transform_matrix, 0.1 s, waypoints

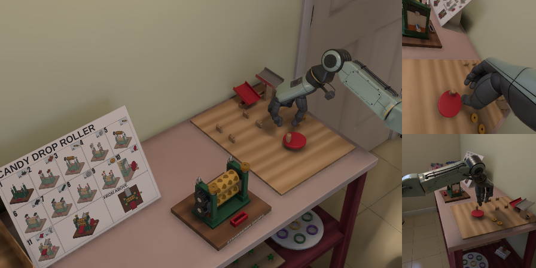R 612 14 99, 0 0 -100, 84 55 0, 27, tips 19 33 148, 31 79 150, 8 79 149, -13 49 80. Base. Camera -197 1321 1358, 51 -56 -66, -74 -67 0
matrix: -0.546 0.838 -0.002 0.612 0.838 0.546 0.002 0.014 0.002 0.000 -1.000 0.099; gripper: 0.027; thumb: 0.019 0.033 0.148; index: 0.031 0.079 0.150; middle: 0.008 0.079 0.149; ring: -0.013 0.049 0.080
base: 0.000 0.000 0.000

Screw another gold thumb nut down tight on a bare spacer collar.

matrix: -0.654 0.756 0.001 0.623 0.756 0.654 -0.001 -0.032 -0.002 0.000 -1.000 0.082; middle: 0.008 0.080 0.150
base: 0.001 0.000 0.000
